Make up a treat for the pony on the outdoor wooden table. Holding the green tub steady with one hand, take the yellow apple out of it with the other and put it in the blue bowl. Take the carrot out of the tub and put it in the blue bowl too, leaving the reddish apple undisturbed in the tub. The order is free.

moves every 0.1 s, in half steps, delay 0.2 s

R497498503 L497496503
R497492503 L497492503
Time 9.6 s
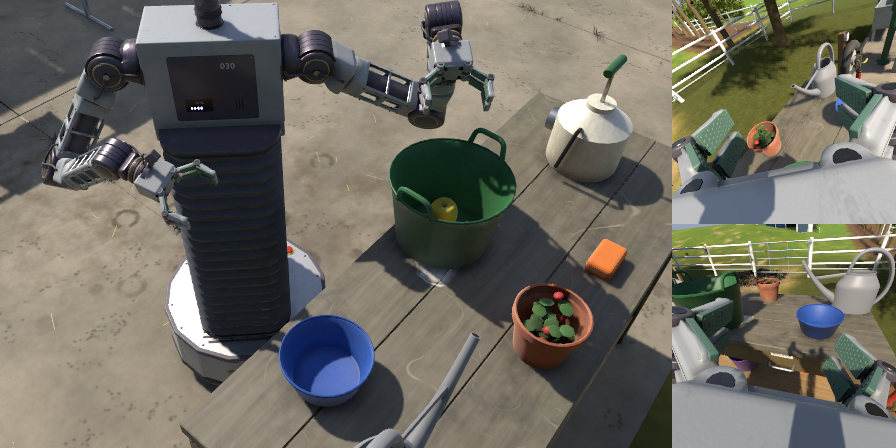C546 R432751508590519461457533416112e320798587 L567693520505531405400504496112e571765619

R497480503e501482499 L497478503e500482500
R499464501e500464500 L497462503e499466501
R499448501e500452497 L497446503e500450500
R497444503e503454492 L497442503e504446499
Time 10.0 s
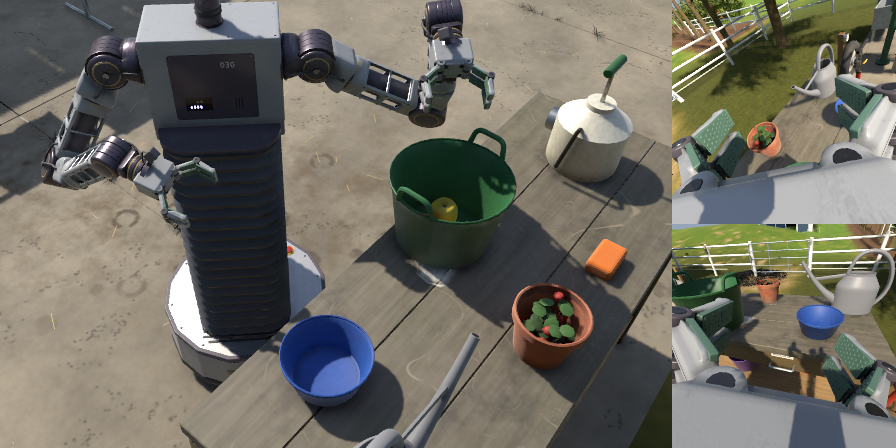C546 R432747508590519461457533416112e320794587 L567689520505531405400504496112e571760619

R497446503e502456493 L497444503e504448499
R497452503e500456497 L497452503e500454500
R499456501e500456500 L497456503e499458501
R497454503e500456500 L497454503e499458501
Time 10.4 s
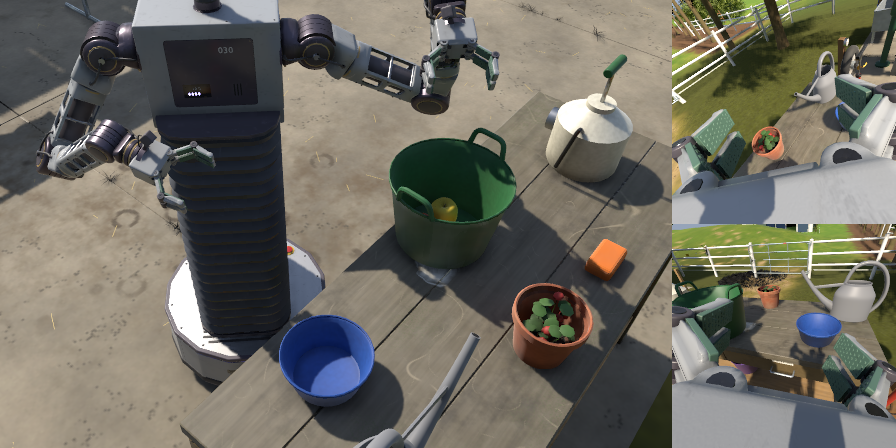C546 R432736508590519461457533416112e320785586 L567678520506531405400504496112e572750619

R497460503e501458504 L497460503e497464503
R497474503e498464510 L497474503e494476503
hold
hold
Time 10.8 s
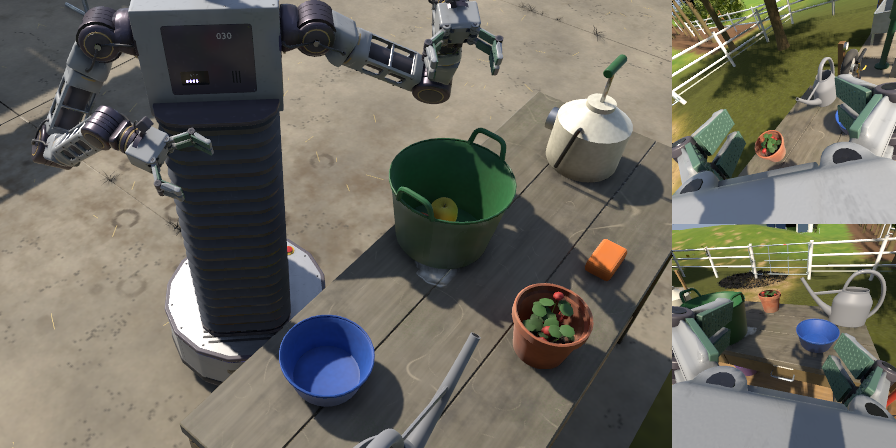C546 R432729508590519461457533416112e320776587 L567671520505531405400504496112e571742619

hold
hold
hold
L496494504
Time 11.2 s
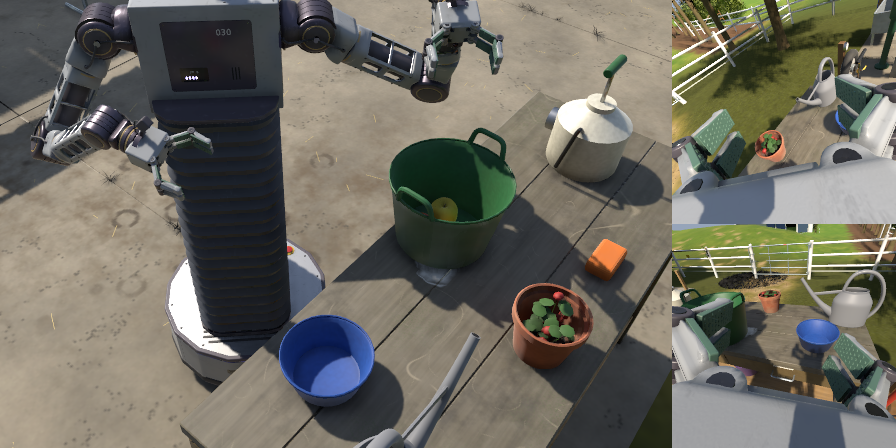C546 R432729508590519461457533416112e320775587 L567671520505531405400504496112e571742619

L494494503
L493494501
L492494500
L489494497501502499500
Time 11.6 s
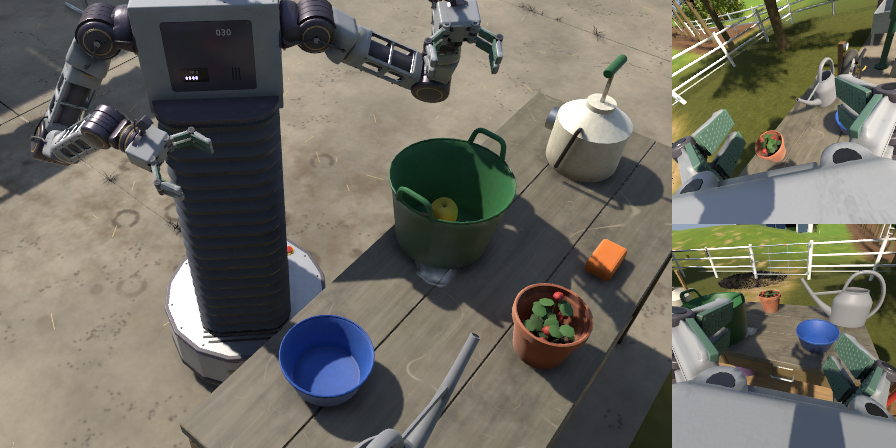C546 R432729508590519461457533416112e320775587 L567671519505531405400504496112e571742619

L486494494e505492490
L483494494500502497500e503496489
L479492492500504497500e503494489
L478492491e505492490
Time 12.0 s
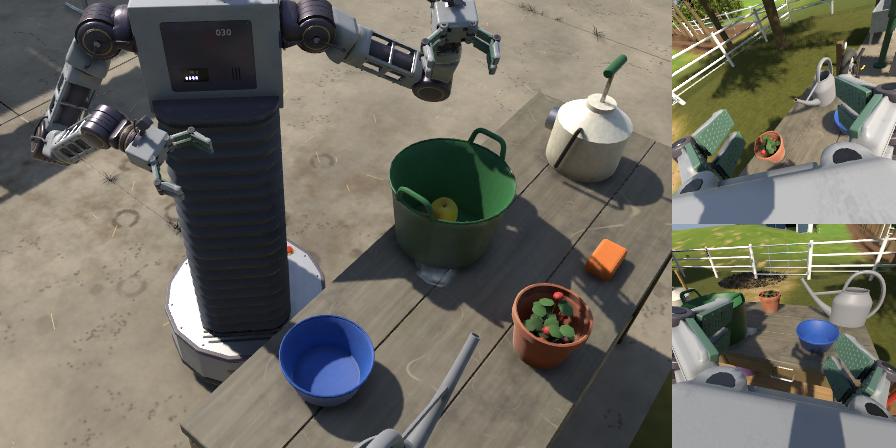C546 R432729508590519461457533416112e320775587 L564670518505532405400505497112e571741618

L476492489501504499500e506488489
L473492489501504499500e507486487
L472492488503504497500e507484487
L469492488502504496500e506484486
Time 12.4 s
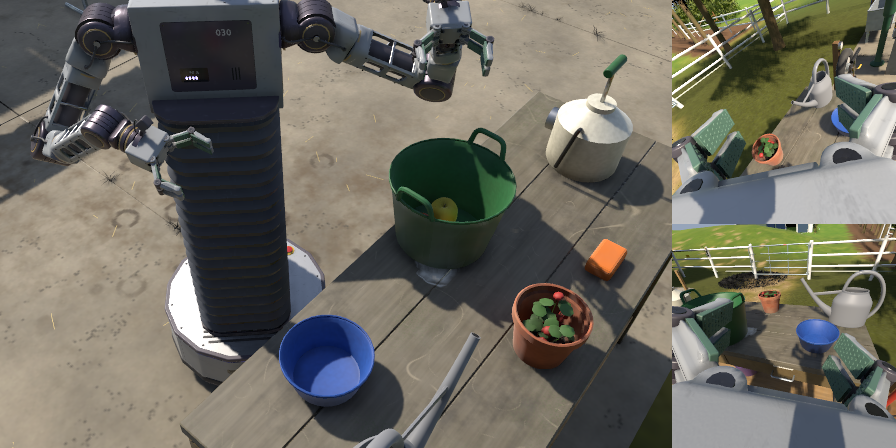C546 R432729508590519461457533416112e320775587 L560669515502533406400506500112e573739616

L469492488502504496500e506484483
L466494488503504497500e508482485
L465492486504504496500e510478485
L464492488503504494500e508476485
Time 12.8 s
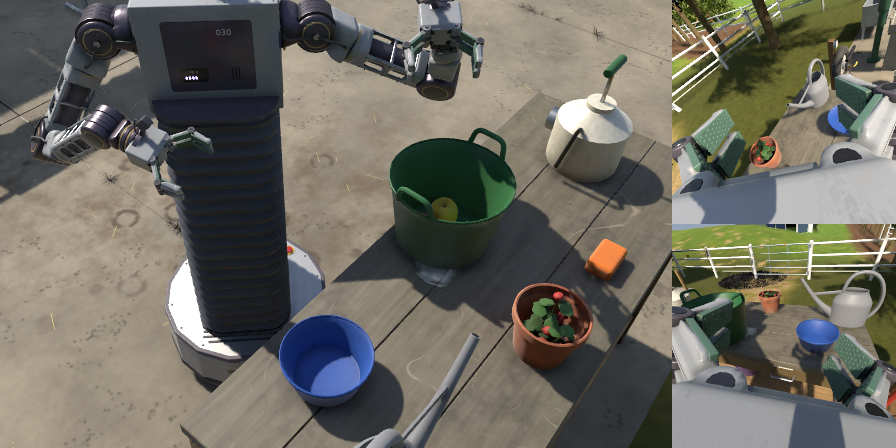C546 R432729508590519461457533416112e320775587 L554669512501535406400509502112e574735612

L464494488503504494500e508478485
L464494488503504494500e508476485
L464496488504504493500e509474486
L465496489504502493500e509470489
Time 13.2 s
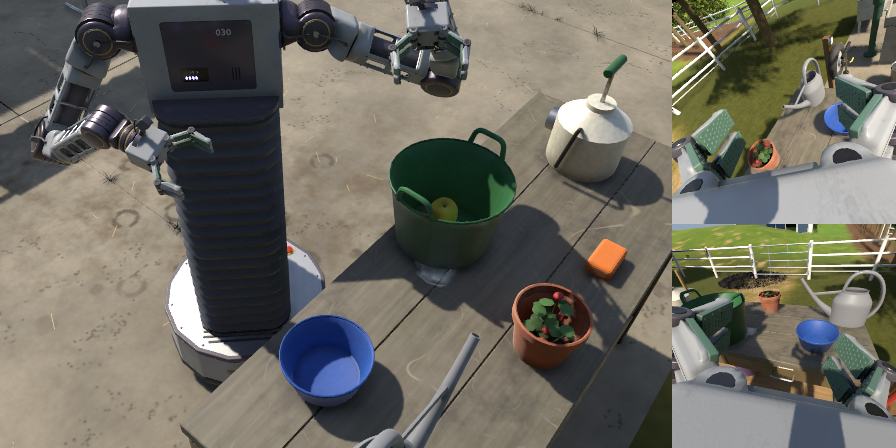C546 R432729508590519461457533416112e320775587 L547668508500538407401513505112e576730609

L466498491504502493500e509472492
L466500491504502493500e507470490
L466500491504500493500e506470486
L471500492504500493500e506466492
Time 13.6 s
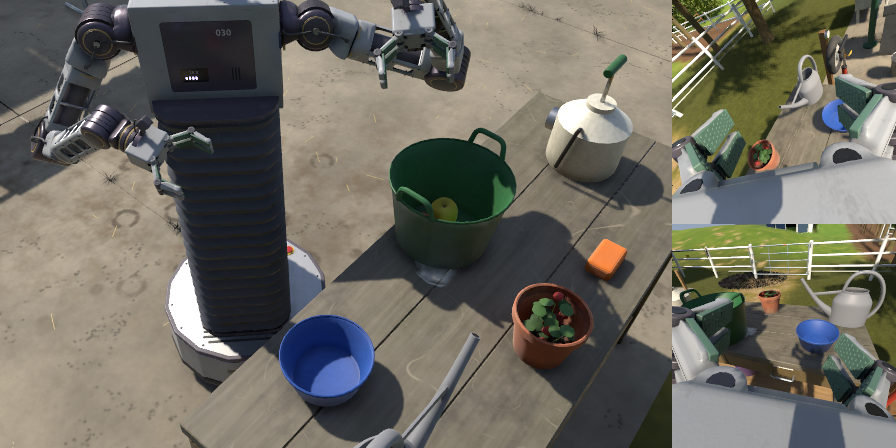C546 R432729508590519461457533416112e320776587 L540669505501541409402518507112e578724607

L472502494506500492500e507466496
L476506495506498492500e506464497
L479506495506496492500e507466499
L483508497506496492500e506468500
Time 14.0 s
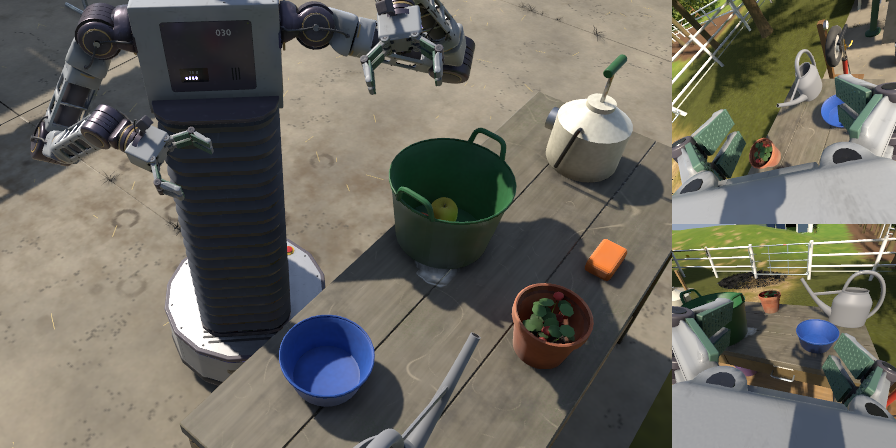C546 R432729508590519461457533416112e320775587 L535670503505545411403523507112e579717606

L487508498506494492500e506466503
L492510500506494492500e504464507
L496512501506492492500e504464510
L500512503507492493500
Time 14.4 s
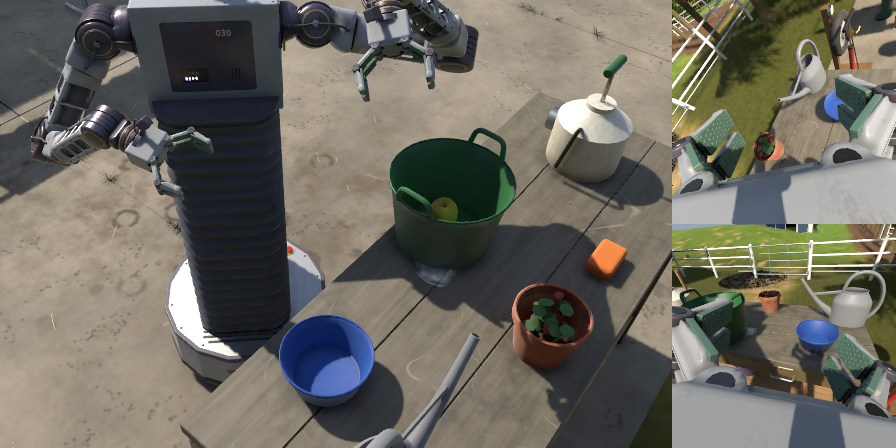C546 R432729508590519461457533416112e320776587 L533673502511549413404529504112e580709606

L505514506506490495500
L511514506506488495500e505472517
Re501502499 L515516508506488495500e501472518
L521514511506488495500e501472521
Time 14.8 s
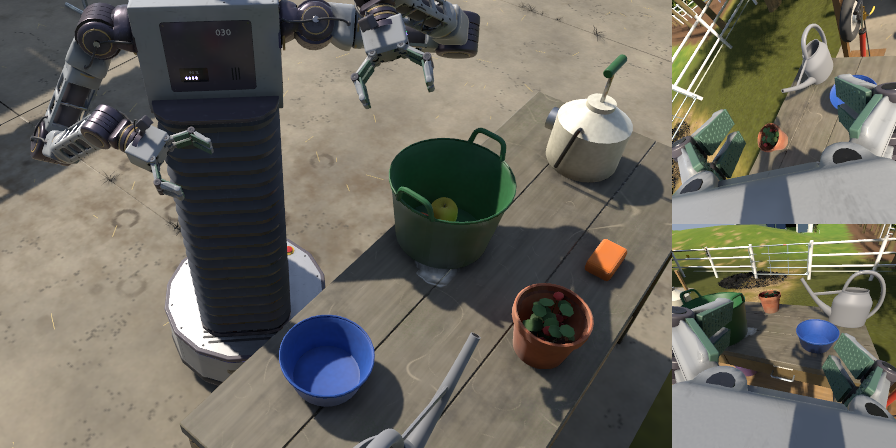C546 R432729508590519461457533416112e320775587 L534677502520552417406533498112e581702609

L525520515506486495500e501482521
L528518515506484495500e499482523
L532520517506484495500e499480523
L538518520506484497500e499482528
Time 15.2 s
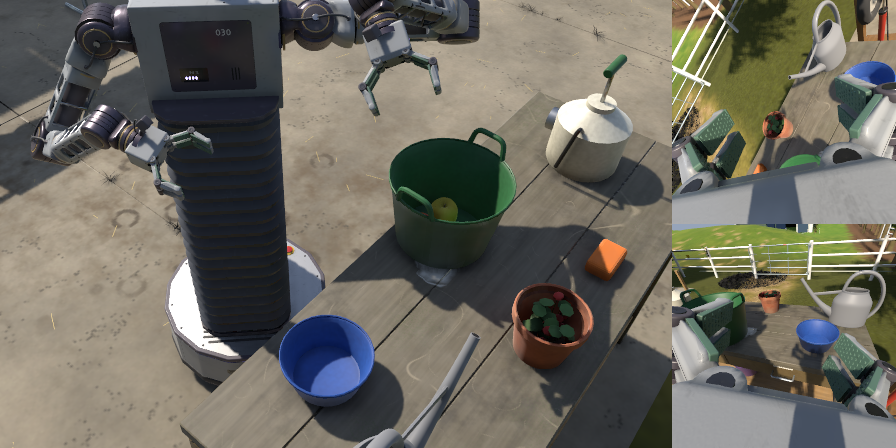C546 R432729508590519461457533416112e320775587 L540681504531555422408537490112e581696615

L540520522504482499500e499492525
L543520525503480500500e499498525
L547524527506480500500e499498531
L551526531504478502500e496496534
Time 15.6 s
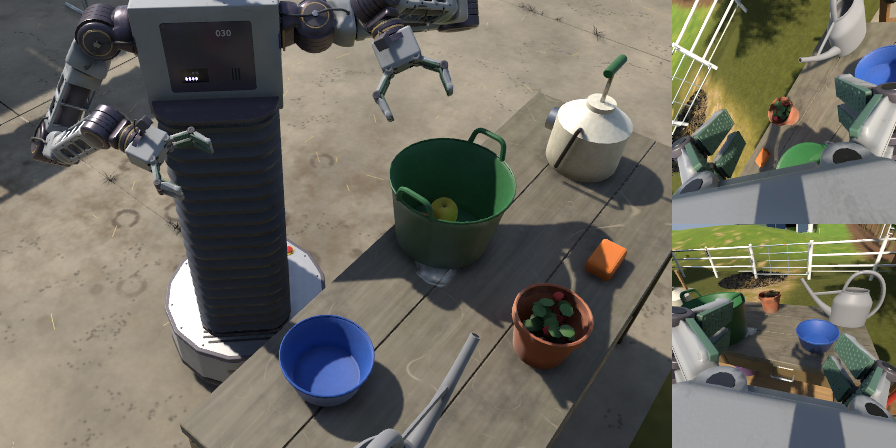C546 R432729508590519461457533416112e320776587 L548685507540557428410538480112e580693622

L547526533504480502500e496502531
L544524532503480503500e496504531
L544528532504480504500e496508528
L543528534504480504500e495506527
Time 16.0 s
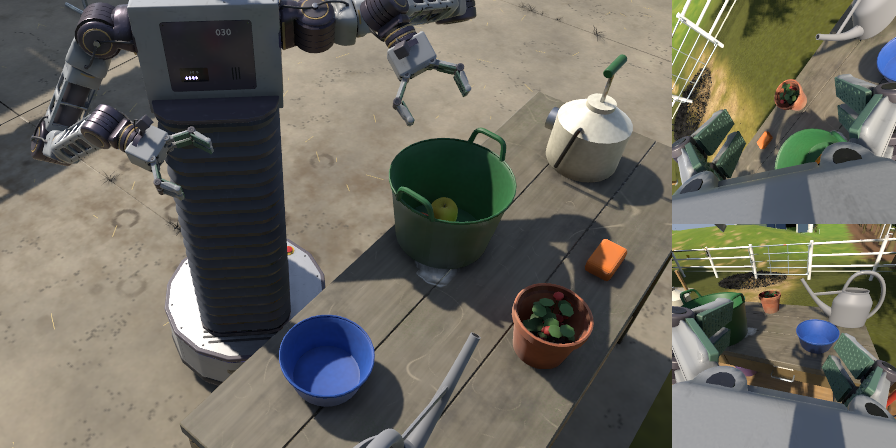C546 R432729508590519461457533416112e320775587 L559692514549559436413537468112e579692631

L541528535503480506500e495510530
L540530537501482507500e493516531
L538530538501482507500e493518531
L537532539503482509500e492514529
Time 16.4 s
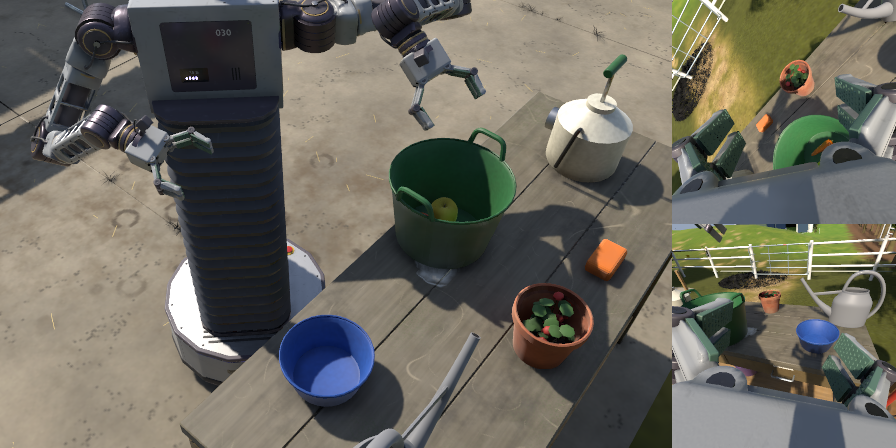C546 R432729508590519461457533416112e320776587 L568699520555563445417534456112e577695638

L533536538503482509500e492516524
L530536535501482510500e494522522
L527536535501484510500e492522524
L524536535501484510500e492524524
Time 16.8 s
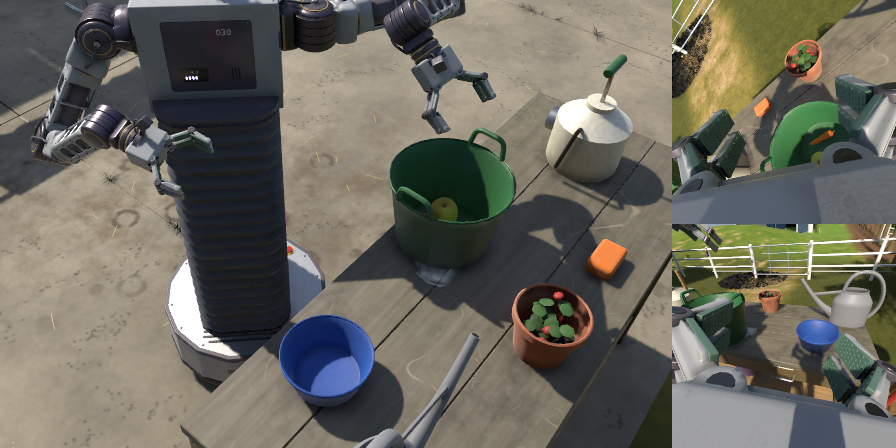C546 R432729508590519461457533416112e320776587 L576707528557567453421529446112e575698645

Re500500497 L519536535501486510500e492526521
L516538534500486511500e490532518
L513536529500486511500e491524517
Re501500501 L510542529501488513500e491526517
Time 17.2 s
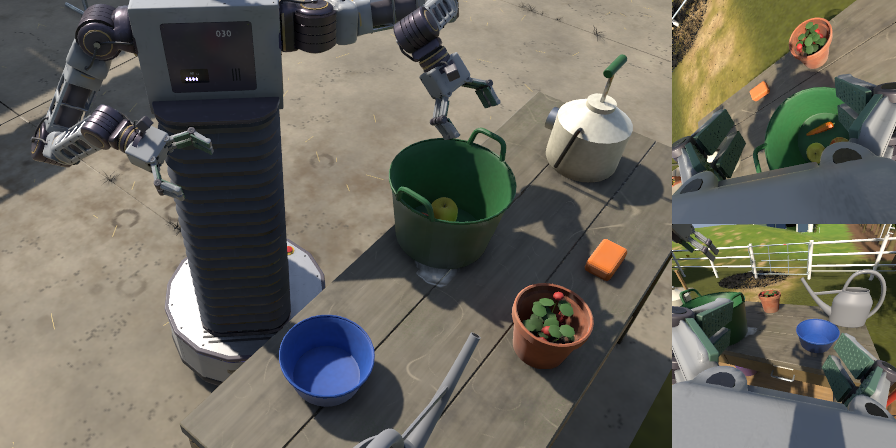C546 R432729508590519461457533416112e320775587 L581715535556572459425523438112e573704651

L508538526500488511500e491526514
L504538524500488511500e493532513
L501534521500490511500e491526511
L499534520500492511500e490526510
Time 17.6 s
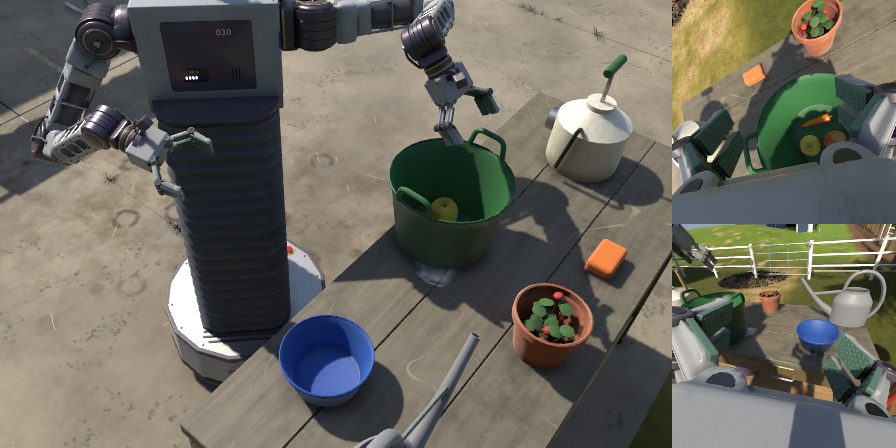C546 R432729508590519461457533416112e320776587 L583724540553577464430516431112e570711655

L498532518500492511500e491526508
R497500503 L495532518501492510500e493526507
L494530514500494508500e491526505
L491528511498494510500e491524505
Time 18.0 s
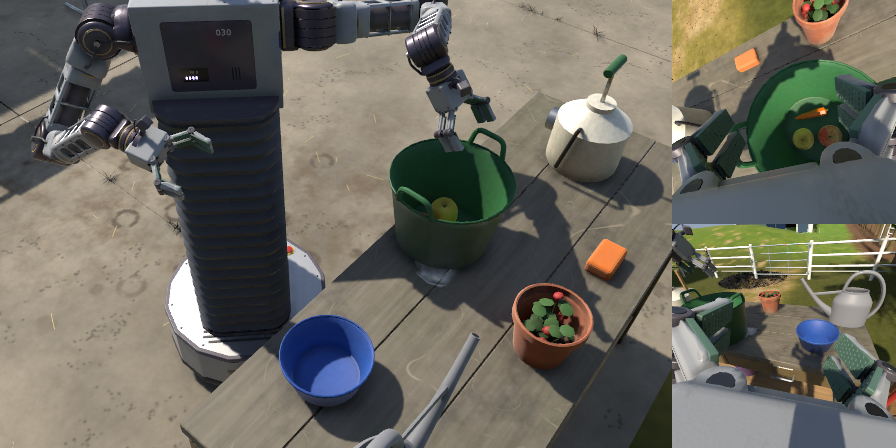C546 R432729508590519461457533416112e320776587 L583732543549581467433511427112e568716657

L490526510498494510500e493522504
L490524510500494508500e494522503
L491520508500496508500e494520503
L491518508500498506500e494514503
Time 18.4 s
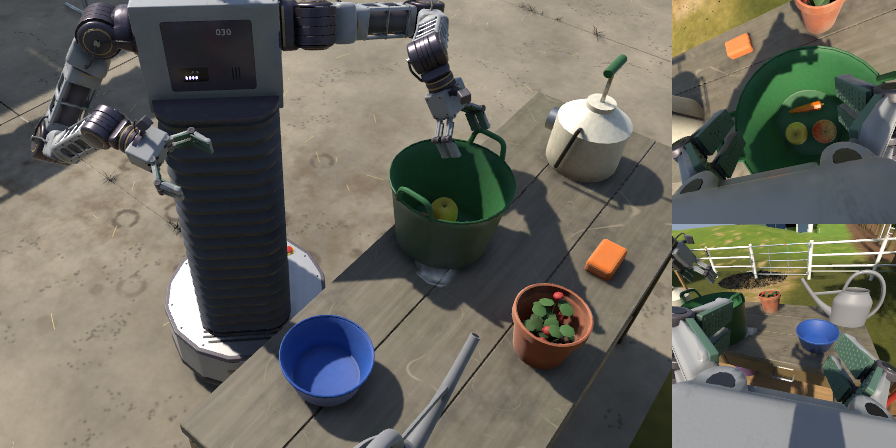C546 R432729508590519461457533416112e320775587 L582739545545584468436505424112e566722658

L491516505500498506500e496514501
L491514505500496506500e497514500
L491510505500496506500e499512499
L491510505e497510500
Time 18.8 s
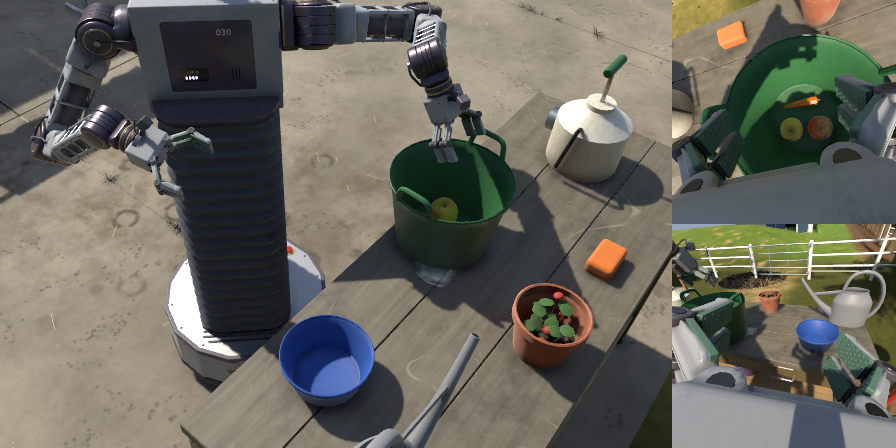C546 R432729508590519461457533416112e320775587 L581743546541586469437502422112e565725659

L491506503500500503500e499508499
L494502503
L496502504500498503500
L497500503
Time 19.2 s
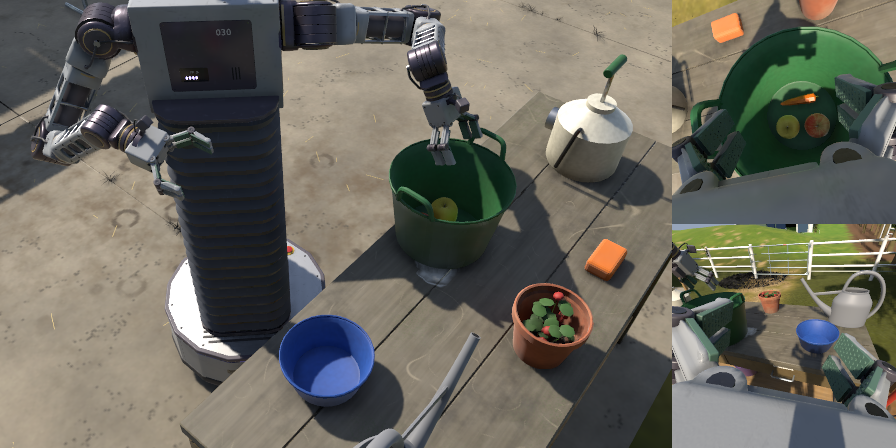C546 R432729508590519461457533416112e320776587 L579745546540586469438501422112e564727659

hold
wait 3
L497494503
L496492504
hold
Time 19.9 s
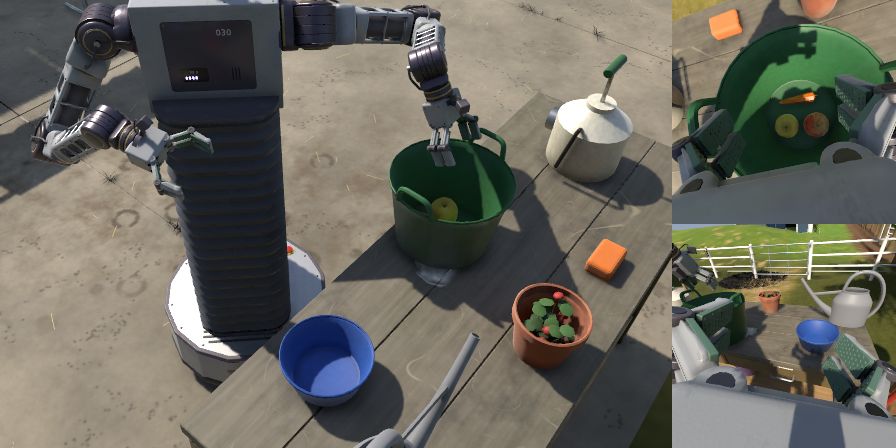C546 R432729508590519461457533416112e320776587 L579746546539587470438500421112e564727659

hold
L497496503
hold
R501498501 L497496503500502500500
R518502499493496501500 L497500500500506500500
R541506497487492504500 L499506496503512500495
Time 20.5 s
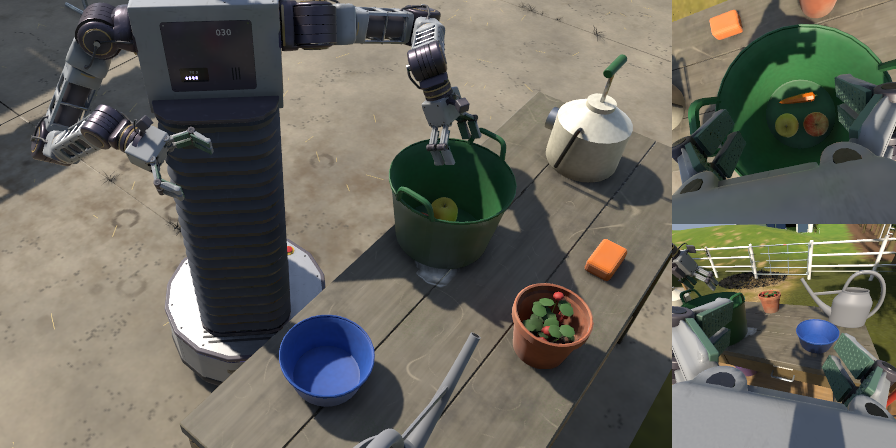C546 R432729508590519461457533416112e320776587 L579745546539587469438500421112e564727659

R565508493481488507500 L500510494504518502500
R581510492474484508500 L500512492504524502491e497506503
R589514496471480508500 L502516490506528500500e499504499
R591516500470480509497 L502516490507530502496e501498499
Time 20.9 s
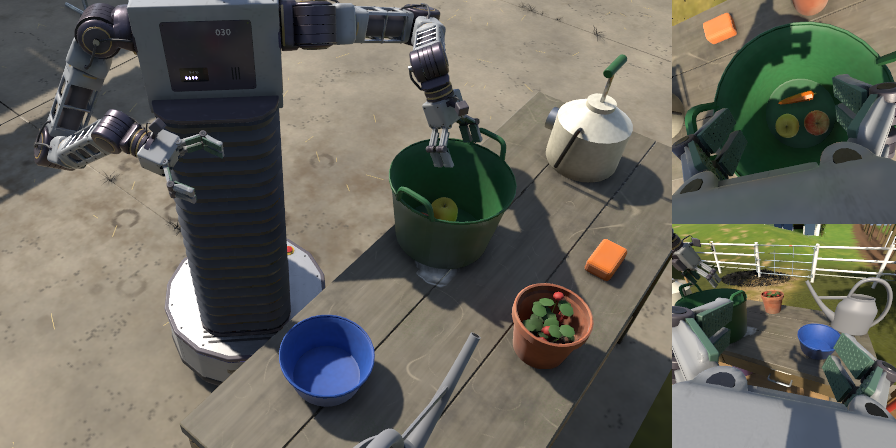C546 R443731507592518465462522410112e327777578 L579747545535588468430501428105e564727660

R586514504470480509500 L499516490507530502500e503496497
R583514507469480510497 L499516490507530502496
R578514509469480510500 L499516490507530502500
R573512513469480510497 L499516490507530502495
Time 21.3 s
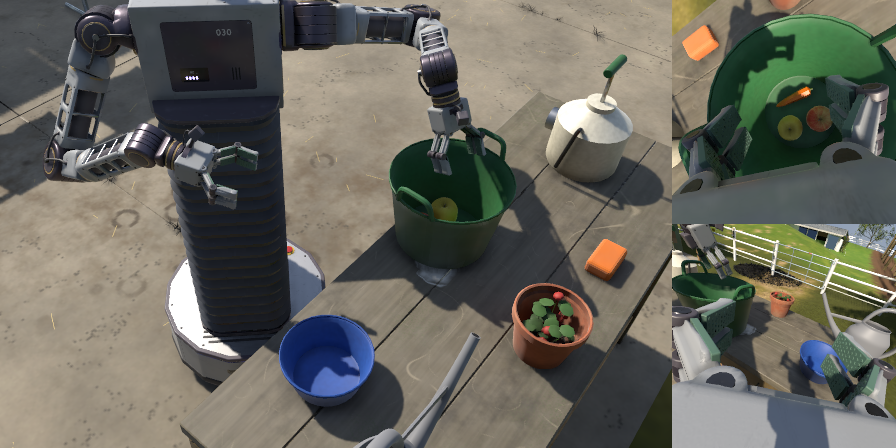C546 R462735506595518475475499403108e336776566 L580751542527590465416504446097e564726659

R569512518470480512500 L499516490506532503500e507496490
R563514520471480510496 L499518490506532503496e507500487
R559514524470478509500 L500516489507530502500
R556510527469478510496 L500516489507530502497
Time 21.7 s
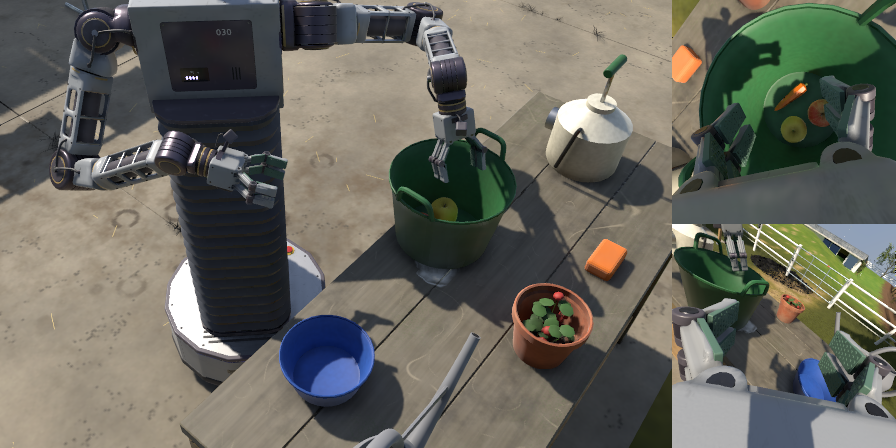C546 R479738509596521485490476403102e344773556 L580756540517592465406504467088e565725658

R551510531469480510500 L500516492507530502500
R546510534470480509495 L500516492507530502495
R541512538470480509500 L499516490507532502500e515490475
R537510539471480510494 L499518490507532502496e513496476
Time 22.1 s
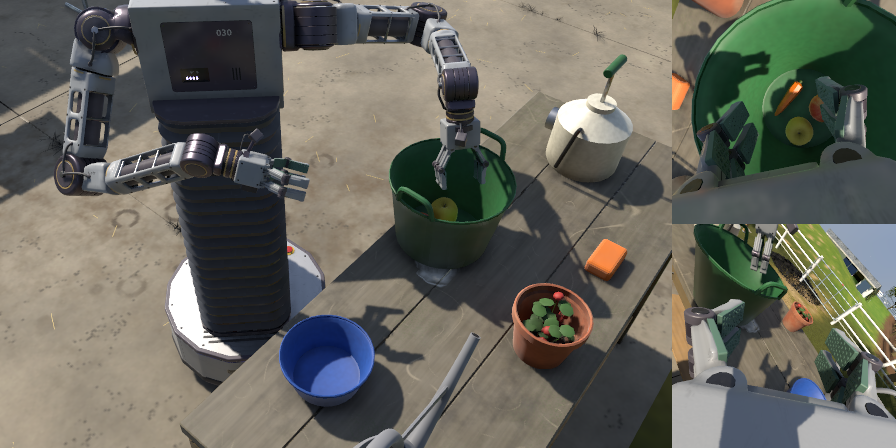C546 R491741515596526494507454411093e351769549 L581760537508594467401504489080e568722655

R534510542470480512500 L502518490507530502500
R533510543469480510495 L500518492507530502496
R531510545470480509500 L499522493507530502500
R530510546471480510494 L500528494507530502496
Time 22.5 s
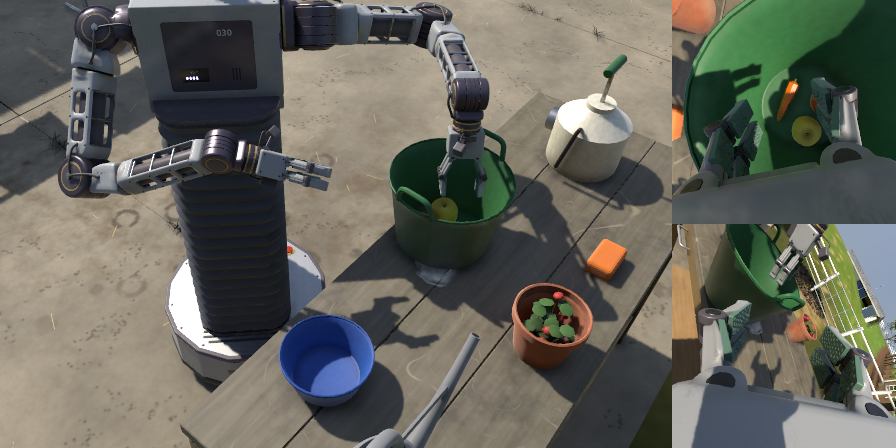C546 R500744523594533502523437426082e356765543 L582765534499596471401502512071e571720650

R530510546470480512500 L502536496507530502500
R533510546469480510495 L500542497507532502496e512492472
R531510545470480509500 L501546499507532502500e512494469
R531510545471478510495 L501548499507530502496
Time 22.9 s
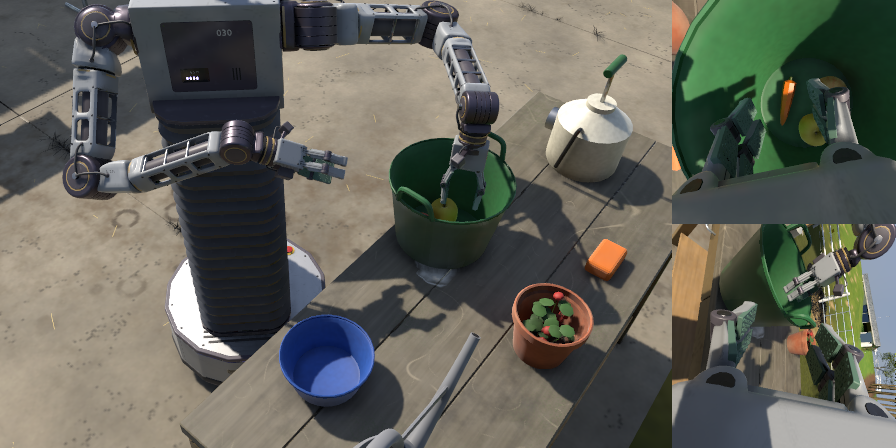C546 R507747532591541507538425446071e362761538 L582772533491597478406500535062e574718645

R530510543470480512500 L500550500507530502500
R530508543469480510495 L499546499506530500496
R527508540473482509500 L499540501506526500500
R524508538477484508500 L499536501504522502500e512474466
